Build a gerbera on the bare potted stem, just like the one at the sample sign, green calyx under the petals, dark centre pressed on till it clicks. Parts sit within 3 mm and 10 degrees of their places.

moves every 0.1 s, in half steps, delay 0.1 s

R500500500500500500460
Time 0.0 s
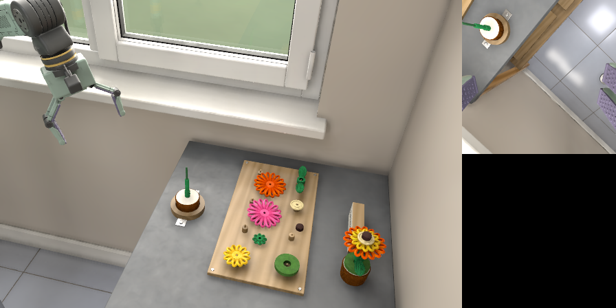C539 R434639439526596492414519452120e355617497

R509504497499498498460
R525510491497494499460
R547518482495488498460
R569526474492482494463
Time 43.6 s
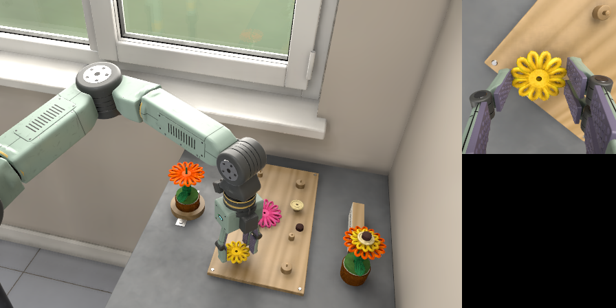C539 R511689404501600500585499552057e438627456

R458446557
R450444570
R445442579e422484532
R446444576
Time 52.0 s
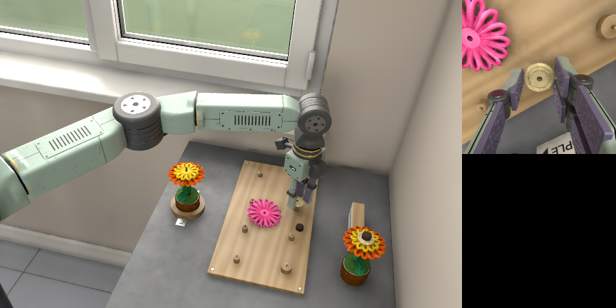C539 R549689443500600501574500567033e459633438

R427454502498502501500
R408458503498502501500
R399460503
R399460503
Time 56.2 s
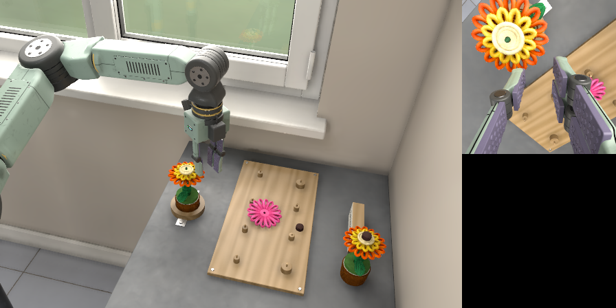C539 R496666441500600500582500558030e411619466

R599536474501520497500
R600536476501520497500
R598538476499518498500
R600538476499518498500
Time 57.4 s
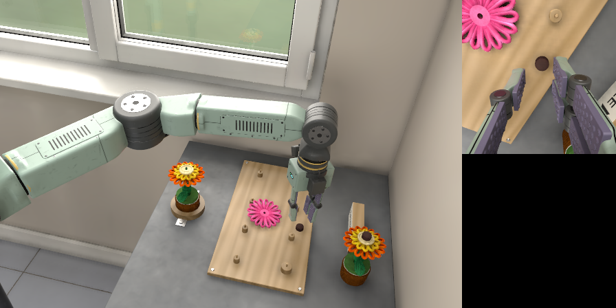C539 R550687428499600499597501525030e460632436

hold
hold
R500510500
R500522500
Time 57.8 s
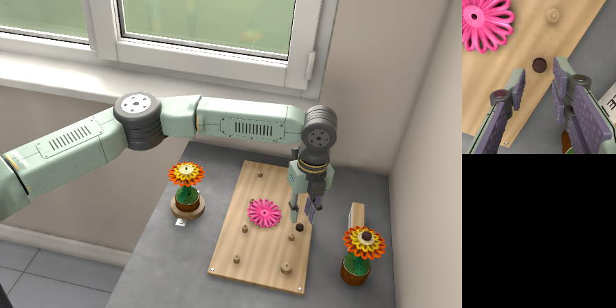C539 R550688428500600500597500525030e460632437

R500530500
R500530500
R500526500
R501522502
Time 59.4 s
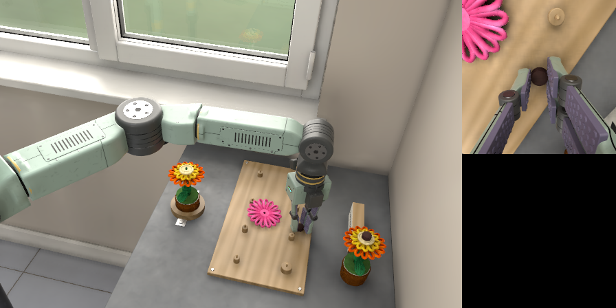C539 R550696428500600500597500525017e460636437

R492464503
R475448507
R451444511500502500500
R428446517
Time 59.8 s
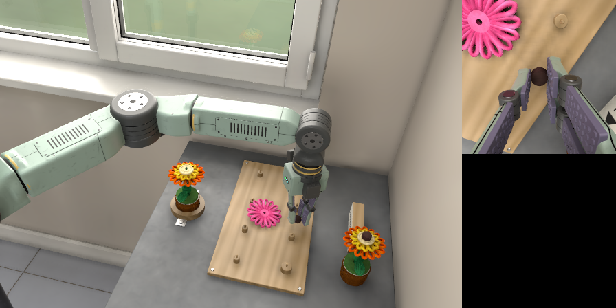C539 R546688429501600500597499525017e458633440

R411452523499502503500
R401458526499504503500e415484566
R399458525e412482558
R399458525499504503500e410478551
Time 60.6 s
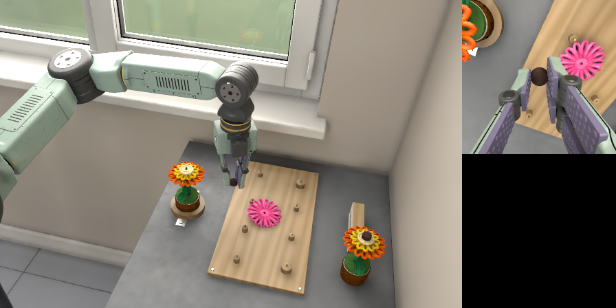C539 R507669438501600501598498521017e423622463

R404460523497502503500
R410466521499502503500
R420474520499504503500
R448494514
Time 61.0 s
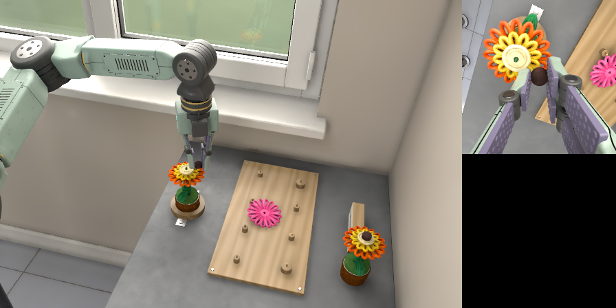C539 R487662443501600500598499519017e403619467

R477512506
R496514501
R500506500
hold
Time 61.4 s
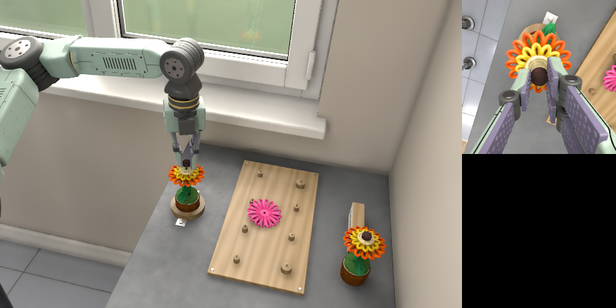C539 R482663444500600499598500518017e396620468

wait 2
R500504500
R500510500
R500512500
R500512500
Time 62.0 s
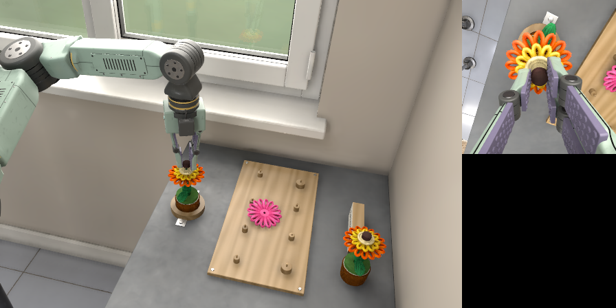C539 R482664444500600499598500518017e396620468

R500510500
R500510500
R500512500
R500514500
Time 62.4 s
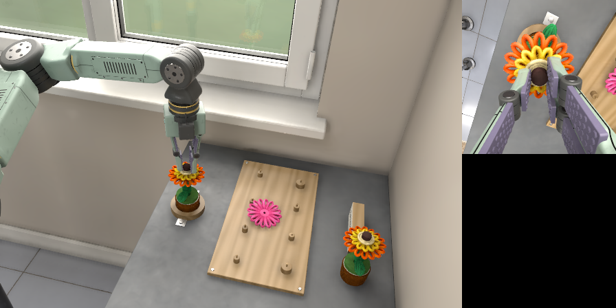C539 R482666444500600500598500518017e396621469

R500518500
R500522500
R500522500
hold
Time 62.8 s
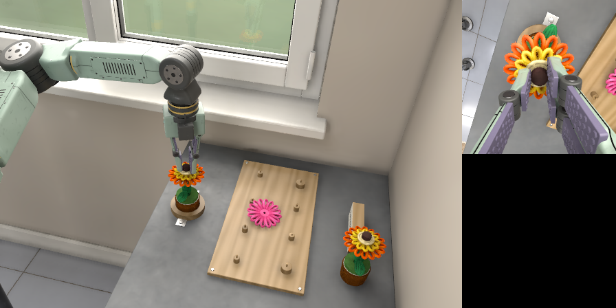C539 R482666444501600500598499518017e396621469

hold
R502516499
R502510499
R502502499
R500498500
R500496500
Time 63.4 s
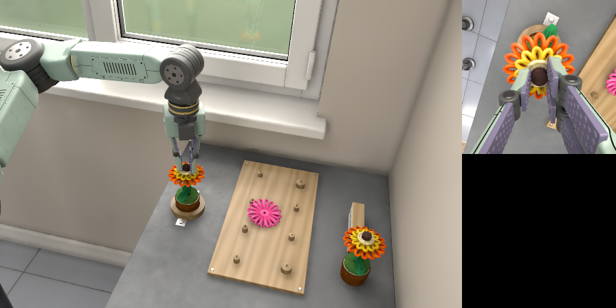C539 R482666444500600500598500518017e396621469

hold
hold
hold
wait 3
R500502500
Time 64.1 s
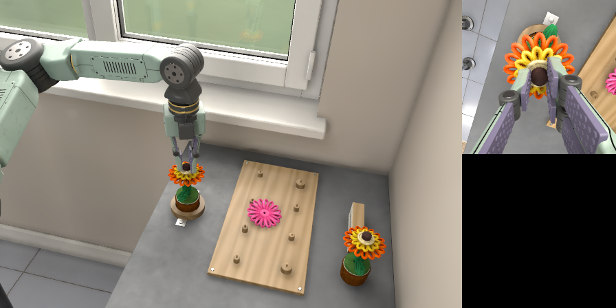C539 R482666444500600499598500518017e396621469

hold
R500502500
R500500500500500500527
hold
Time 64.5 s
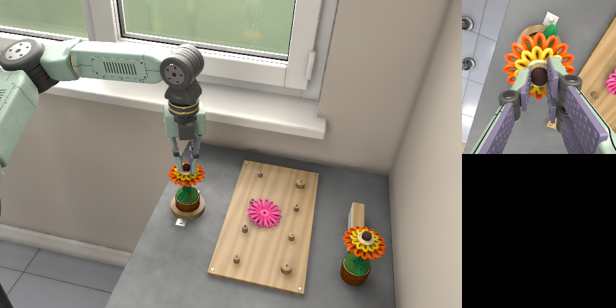C539 R482666445500600499598500518017e396621469

hold
hold
hold
hold
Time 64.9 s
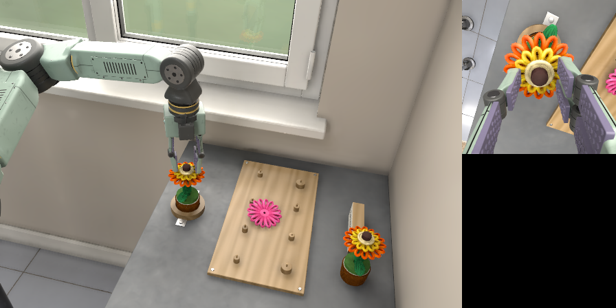C539 R482666445500600499598500518043e396621469

R500498500
R500484500502500499500
R500466500504502499500
R503450501513506500500e510472492
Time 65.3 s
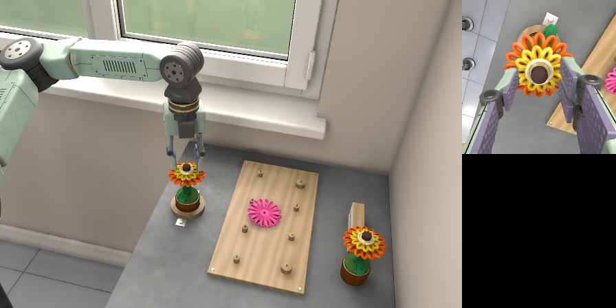C539 R482664445501600500598499518044e396620468

R506442504521510499500
R506448506527514499500
R507454508532518500500
R507462508534518499500
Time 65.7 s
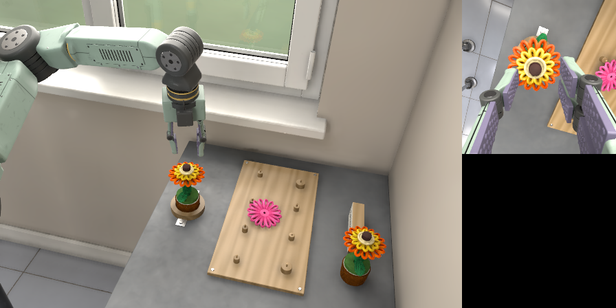C539 R483653446502599516599496509044e398613466

R509464507534518499500e514474486
R509466507534518499500e515482488
R509466507532518500500e514490493
R507464508534518499500e518496496
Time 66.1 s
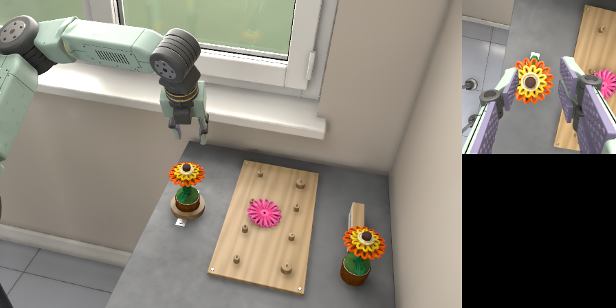C539 R485645447506592539600495495044e401606463

R507464508534518499500e516502498
R509466507534518499500e511494496
R508466506534516499500e511494496
R506468506531514498500e510502499
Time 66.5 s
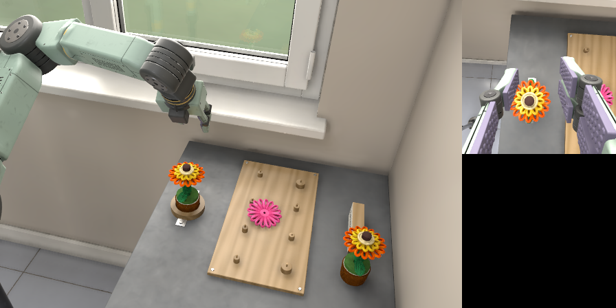C539 R486637449514580558598497481044e403605462

R506474506525512500500e504498499
R503486503513508500500e501496497
R500494500
R500500500
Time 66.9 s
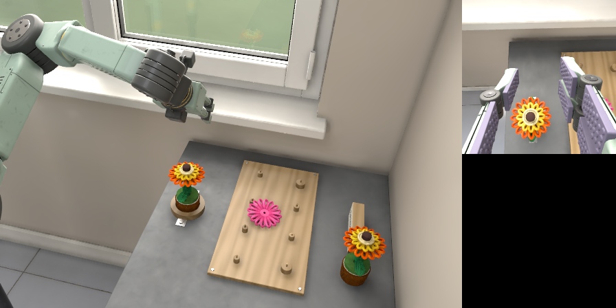C539 R487633450519571568596500473044e405605462

hold
hold
hold
hold
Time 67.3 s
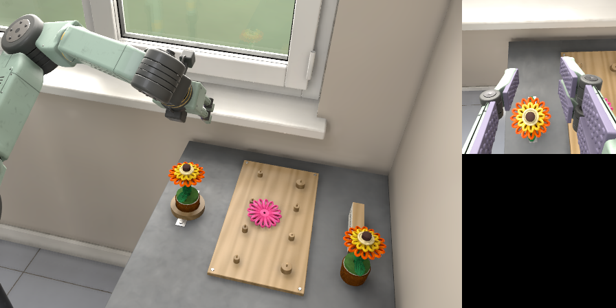C539 R487633450519571568596500473044e405605462

hold
hold
hold
hold
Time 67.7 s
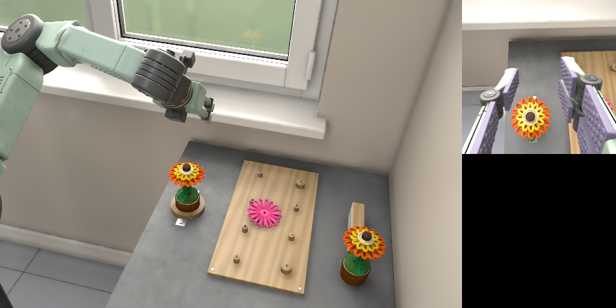C539 R487633450519571568596500473044e405605462

done
